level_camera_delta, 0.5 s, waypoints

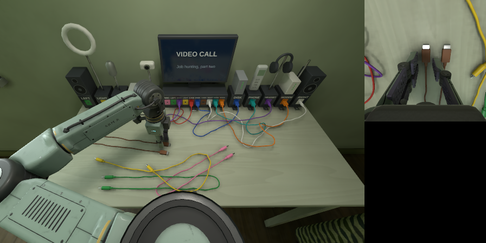R -84 543 357, 6 100 -1, -15 0 -99, 28. Base. Head 0 50. Camera 571, 0 76 65, 100 0 0

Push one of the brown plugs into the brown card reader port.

R500509499500500500484 B500500500
